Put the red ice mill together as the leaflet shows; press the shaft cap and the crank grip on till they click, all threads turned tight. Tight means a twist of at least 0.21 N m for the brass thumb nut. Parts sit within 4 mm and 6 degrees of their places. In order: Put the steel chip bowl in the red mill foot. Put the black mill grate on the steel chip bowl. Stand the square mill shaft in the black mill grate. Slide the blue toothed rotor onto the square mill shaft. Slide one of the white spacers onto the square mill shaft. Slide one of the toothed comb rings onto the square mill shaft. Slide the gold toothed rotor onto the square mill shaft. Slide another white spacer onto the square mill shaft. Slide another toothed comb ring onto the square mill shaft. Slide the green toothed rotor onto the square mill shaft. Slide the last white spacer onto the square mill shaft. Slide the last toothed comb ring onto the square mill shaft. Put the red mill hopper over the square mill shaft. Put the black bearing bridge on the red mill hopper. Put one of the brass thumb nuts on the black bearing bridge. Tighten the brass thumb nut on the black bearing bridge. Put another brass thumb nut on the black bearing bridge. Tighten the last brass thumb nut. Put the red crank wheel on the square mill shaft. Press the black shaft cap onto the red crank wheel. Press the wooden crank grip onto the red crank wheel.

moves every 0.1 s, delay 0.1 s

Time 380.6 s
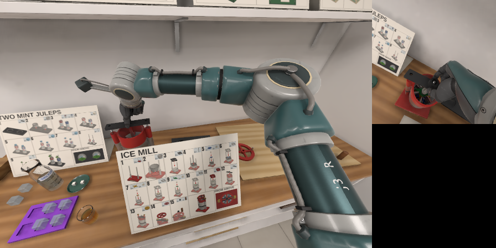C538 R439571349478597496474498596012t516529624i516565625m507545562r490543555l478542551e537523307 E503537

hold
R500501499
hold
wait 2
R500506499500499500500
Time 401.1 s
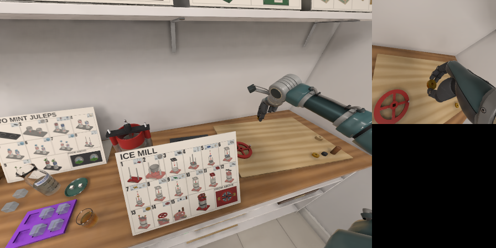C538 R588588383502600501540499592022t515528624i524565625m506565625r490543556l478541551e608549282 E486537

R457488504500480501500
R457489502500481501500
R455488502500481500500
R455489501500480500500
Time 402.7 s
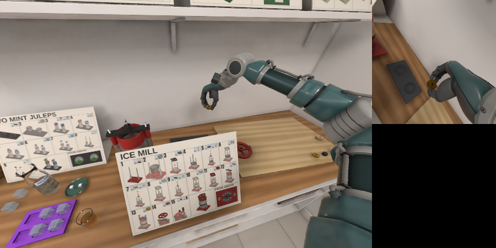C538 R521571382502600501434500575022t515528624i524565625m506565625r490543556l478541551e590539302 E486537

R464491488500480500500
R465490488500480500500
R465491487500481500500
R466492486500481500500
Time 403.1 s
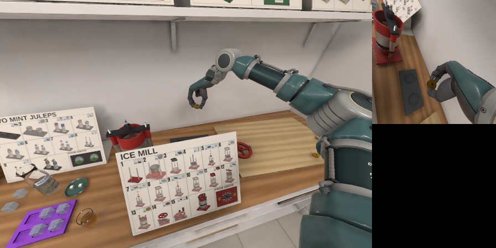C538 R507568378501600502415500553022t515528624i524565625m506565625r490543556l478541551e583537308 E486537

R465491486500480500500
R466491486500480500500e477497513
R466492486500480501500e477497512
R469492486500480500500e476499512
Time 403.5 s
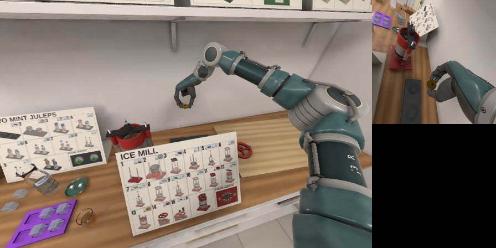C538 R493564372501600502404501528022t515528624i524565625m506565625r490543556l478541551e574536313 E486537

R471493487500480500500e474499512
R473493488500481500500
R475494488500481500500
R476494487499480500500
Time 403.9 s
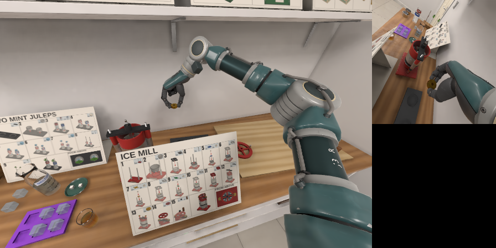C538 R481561368501600503400501500022t515528624i524565625m506565625r490543556l478541551e564535317 E486537

R478495487499480500500
R479495488500480500500
R480496489500481500500
R481496489500481500500
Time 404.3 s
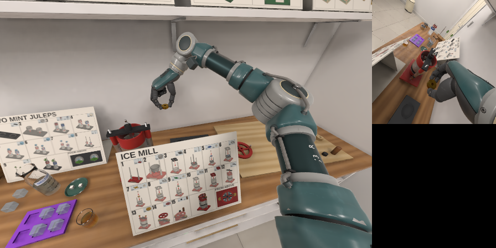C538 R473560363500600502404501471022t515528624i524565625m506565625r490543556l478541551e553536321 E486537

R482496488500480500500e471497504
R482496488500480500500
R483496488500480500500
R483496489500480500500
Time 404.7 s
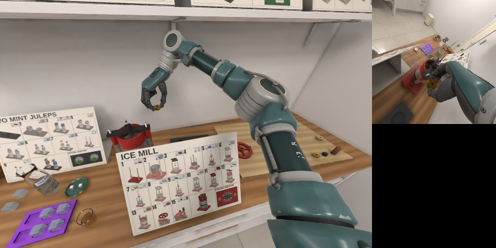C538 R465558359499600502416501446022t515528624i524565625m506565625r490543556l478541551e542535323 E486537

R483497489500481500500
R483498489500481500500
R483501488501480499500
R483505489501480499500
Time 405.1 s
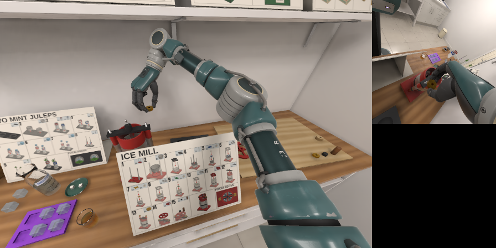C538 R459557355499600502434500425022t515528624i524565625m506565625r490543556l478541551e529535323 E486537

R485512490500483500500
R488519492500487500500
R494522495500492500500e491509501
R497520497e499507501
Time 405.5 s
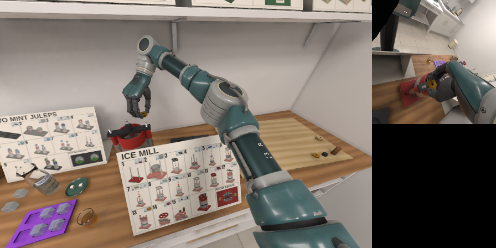C538 R454563352499600502453501412022t515528624i524565625m506565625r490543556l478541551e518537322 E486537

R500512498
hold
hold
hold
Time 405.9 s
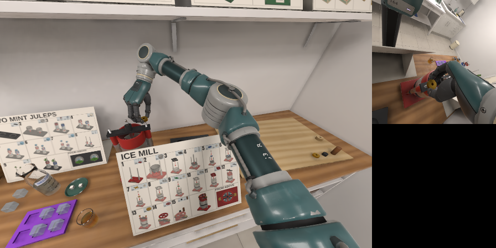C538 R453567352499600502454501411022t515528624i524565625m506565625r490543556l478541551e519539322 E486537

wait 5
R500500498
R500501498
hold
hold
hold
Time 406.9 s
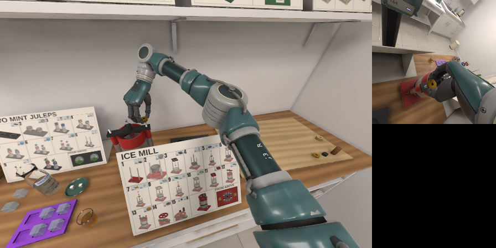C538 R453568352499600502454501411022t515528624i524565625m506565625r490543556l478541551e519539322 E486537

R501501499
R503503499500500499500
R503504499
R501503498
R499504498
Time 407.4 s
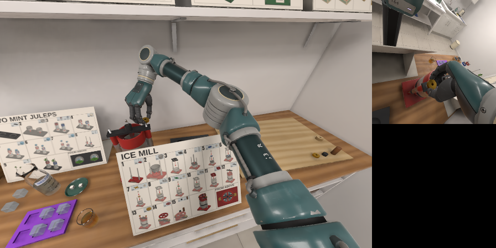C538 R455569352500600502454501411022t515528624i524565625m506565625r490543556l478541551e520539323 E486537

R499505498
R499507498
R500507499
R500507499
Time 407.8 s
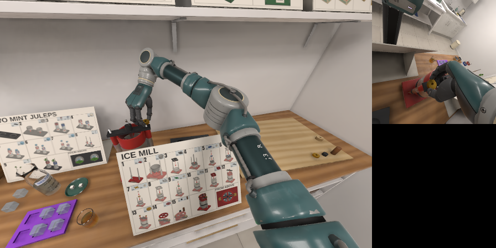C538 R454571352500600502454501411022t515528624i524565625m506565625r490543556l478541551e520541323 E486537

R500506498
hold
hold
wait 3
R500500499499507500500t501519494i500492498m499490497
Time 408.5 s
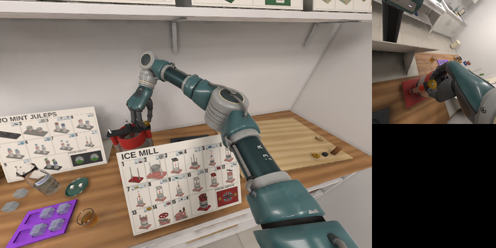C538 R454573352500600502454501411022t514529624i524565625m506566625r490543556l478541551e521542324 E486537

R500500499499516499500t502520494i500491498m499489497
R500500499500531499500t502521493
R500500498501544500500m500489496e552498502
R500500498501551501500
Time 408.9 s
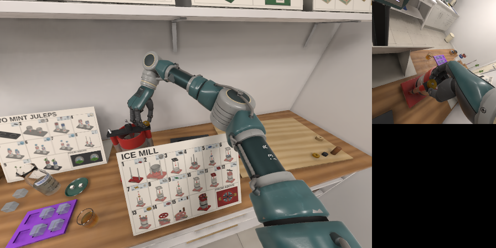C538 R455573352501600501435501424020t513530624i525565625m505565625r490543556l478541551e528543324 E486537

R500500498500552501500
R499500499500552500500t505519494i497491497e540482491
R499500499500552500500
R498500498501551500500e523466485
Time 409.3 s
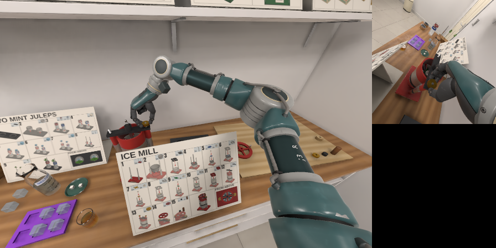C538 R454574352501600501401501485020t513530624i526565625m505565625r490543556l478541551e548538323 E486537

R498500498501548501500e510458483
R498500499501547500500
R498500499500547500500
R498500499500549500500
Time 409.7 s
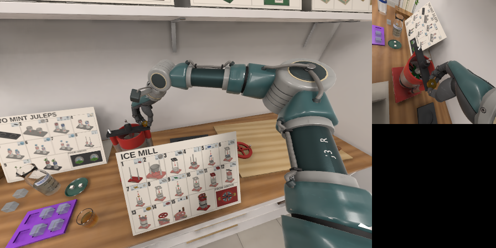C538 R454574352501600501414500552020t515530624i525565625m505564625r490543556l478541551e553522316 E486537

R498501499500551500500e468466486
R498501499501552500500
R498501499501552500500
R498501499500552500500
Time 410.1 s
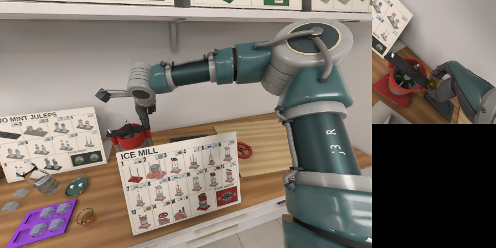C538 R454573352500600501468499595020t514529624i525565625m505564625r490543556l478541551e541509311 E486537

R498501499500553499500
R499501499499553499500
R499502499499552499500
R499502499500544500500e458510497
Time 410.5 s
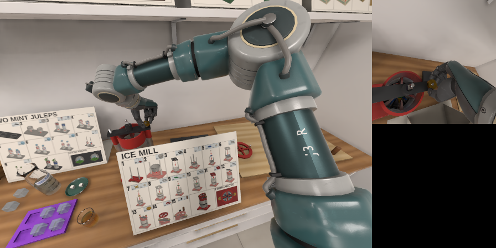C538 R454573353500600501540499592020t514529624i525565625m505564625r490543556l478541551e522506308 E486537

R499501499500531500500
R499501498499518500500e485511503
hold
Rt506521494i498491498m501491497
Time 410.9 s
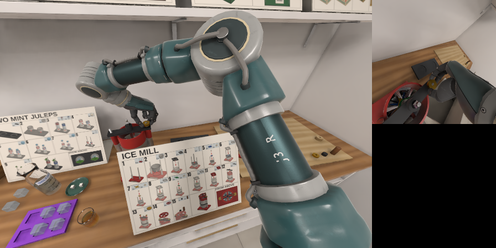C538 R455573353500600502577499564020t513529624i525564625m505564625r490543556l478541551e511509308 E486537

hold
Rt505520494m501492497
Rt502510498i499495499m500496499
R499501499499499500500t499500500i500500499m499500500
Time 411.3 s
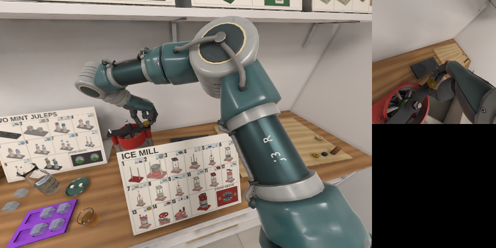C538 R454573353500600502578499562020t514529624i525565625m505564625r490543556l478541551e511510308 E486537

R499501499499494500500t499499500i500501500m499501500
R499501498499487500500t500499500i500502500m500502500
R500500498499475500500t500499499i500503500m500502499
R500500498500461500500t500498500i500504500m500503500e534492503
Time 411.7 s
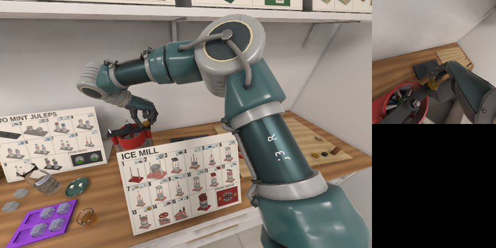C538 R454573353500600501570499572025t513526625i525566625m504566626r490543556l478541551e513509308 E486537

R501499498500452500500t501495500i500504500m501505500r500499502l500499501
R501499497500448500500i499503500r500498506l501498505
R500499498500448500500r500499504l500499504e551508509
R500499499500448500500t501500500m501501500r500499507l501499506
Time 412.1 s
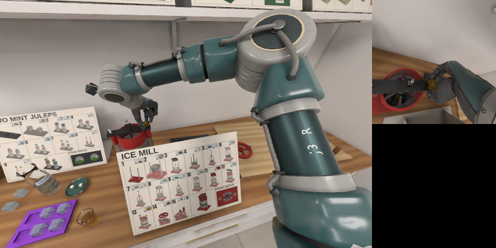C538 R455574352501600501510499600034t514522624i524571625m505571626r490541559l478540554e529508310 E486537

R499499499500448500500e547520509
R500500499499448500500r500499505l501499504
R499499499499449500500l500500502
R499499500499451501500
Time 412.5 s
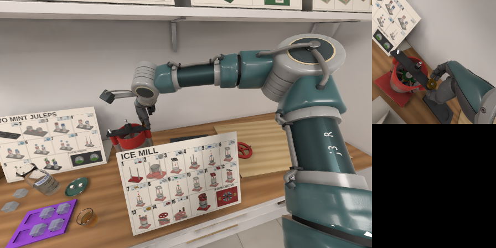C538 R455574352501600501441500581034t515522624i524571625m506572626r490540565l479539559e547515314 E486537

R499499500500452501500e517546516
R500500499500452501500e506555519
R500500500499451500500
R500501500499449500500
